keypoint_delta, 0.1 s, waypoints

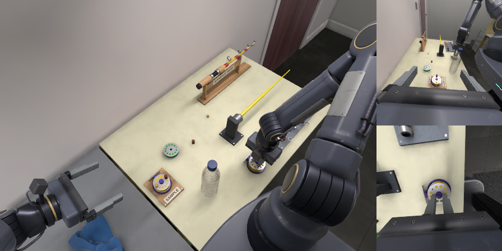R 237 836 416, 0 100 0, 69 0 -72, 15. L -228 604 246, 70 35 62, 67 -2 -74, 110. Base. Camera 882, -2 82 57, 100 2 0

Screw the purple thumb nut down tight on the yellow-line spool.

R501500500486499496516499502 L500500499501500501501499501 B500500500
